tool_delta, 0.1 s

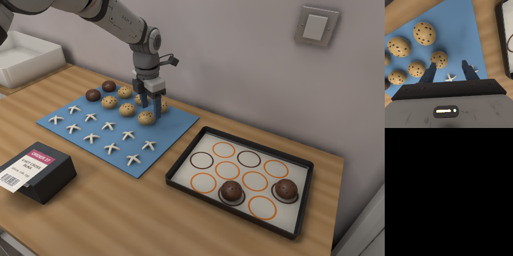R -114 482 685, 1 100 0, 64 -1 -77, 64. Base. Camera 558, 2 63 78, 100 -4 0

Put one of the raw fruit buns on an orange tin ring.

R499479506500499500500 B500500500
